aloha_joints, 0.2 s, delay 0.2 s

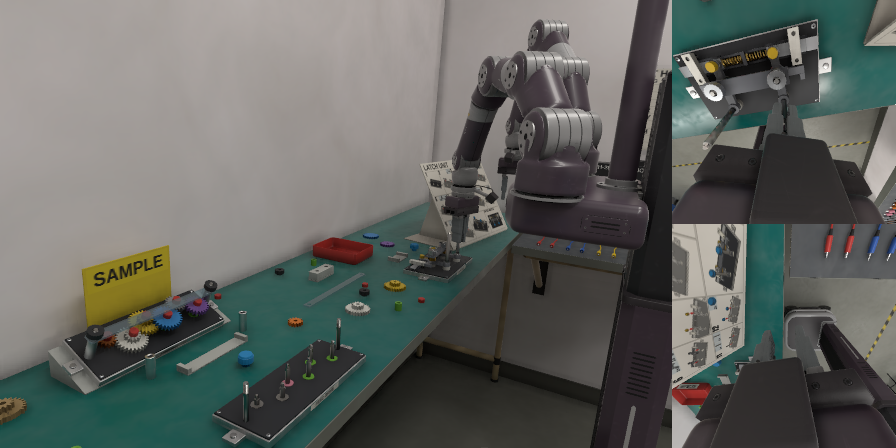R joints 56 30 6 126 -1 18 24, 238 -452 177, 0 0 -100, -98 -18 0, 31. L joints -55 44 31 74 0 31 32, 317 -176 85, 0 -1 -100, -39 -92 0, 9. Torso joints 779. Base. Camera -49 1174 450, 48 -84 -24, -86 -51 4
[-0.955, 0.771, 0.541, 1.286, 0.007, 0.537, 0.550, 0.09, 0.972, 0.517, 0.112, 2.203, -0.014, 0.308, 0.428, 0.33, 0.779, 0.000, 0.000, 0.000]

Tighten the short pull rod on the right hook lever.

[-0.956, 0.776, 0.539, 1.279, 0.003, 0.548, -0.403, 0.00, 0.972, 0.517, 0.112, 2.203, -0.013, 0.308, 0.427, 0.33, 0.779, 0.000, 0.000, 0.000]
